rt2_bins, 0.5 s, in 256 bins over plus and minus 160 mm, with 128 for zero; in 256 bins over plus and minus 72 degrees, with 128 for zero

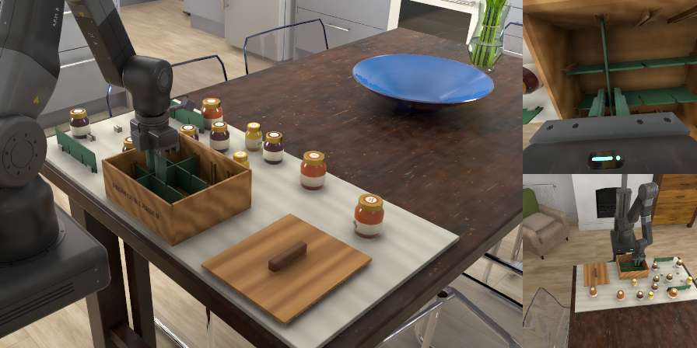R 389 57 65, 0 0 -100, 3 -100 0, 17. Base. Camera -188 -888 697, 59 63 -50, 74 -67 2

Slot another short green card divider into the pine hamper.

0 125 145 177 128 128 141 216 128 128 128
